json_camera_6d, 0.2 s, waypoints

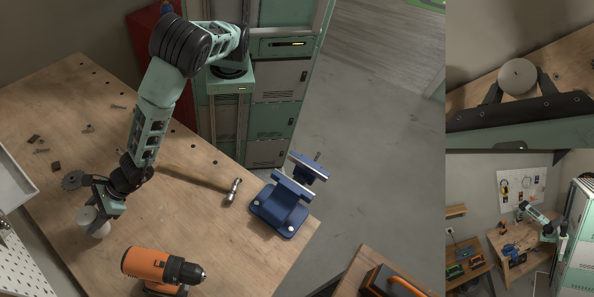R -385 206 751, -69 70 20, -53 -67 51, 59. Camera 826, -1 -61 -79
{"arm": {"position": [-0.385, 0.206, 0.751], "rotation": [-0.492, -0.247, -0.835, -0.532, -0.673, 0.513], "gripper": 0.059}}

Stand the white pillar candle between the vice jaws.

{"arm": {"position": [-0.349, 0.179, 0.729], "rotation": [-0.486, -0.239, -0.841, -0.549, -0.665, 0.506], "gripper": 0.049}}
